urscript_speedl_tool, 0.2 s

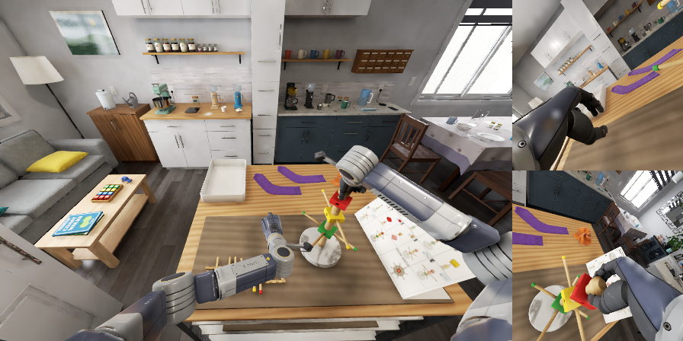R 313 440 430, 2 100 2, 70 -3 71, 19, tips 17 31 124, 24 67 126, 7 63 126, -10 42 56, -22 42 51. L 70 656 451, -6 85 53, 10 53 -84, 26, tips 15 -27 125, 24 -67 125, 6 -67 125, -10 -40 66, -21 -39 59. Base. Head 0 37. Camera 1712, 0 61 79, 100 0 0

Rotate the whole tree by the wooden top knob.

speedl(in_tool([0.001, -0.002, 0.032, 0.00, 0.00, 0.00]), a=5) # right
rq_move(243) # right
set_thumb([0.000, 0.000, 0.000]) # right
set_index([0.000, 0.000, 0.000]) # right
set_middle([0.000, 0.000, 0.000]) # right
set_ring([0.000, 0.000, 0.000]) # right
set_little([0.000, 0.000, 0.000]) # right
speedl(in_tool([0.000, 0.000, 0.000, 0.00, 0.00, 0.00]), a=5) # left
rq_move(186) # left
set_thumb([0.000, 0.000, 0.000]) # left
set_index([0.000, 0.000, 0.000]) # left
set_middle([0.000, 0.000, 0.000]) # left
set_ring([0.000, 0.000, 0.000]) # left
set_little([0.000, 0.000, 0.000]) # left
set_base([0.000, 0.000, 0.00])
set_head([0.00, 0.00])
